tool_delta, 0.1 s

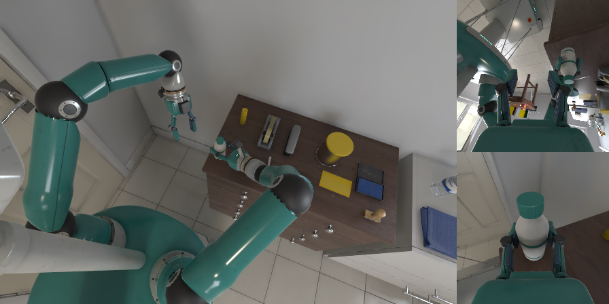R -1 812 433, -72 29 63, 66 0 75, 45. L -117 685 422, 12 90 -42, 75 19 63, 58. Camera 891, 5 89 45, 100 -5 0

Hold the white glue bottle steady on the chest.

R500500500500500500491 L479530510499516541498
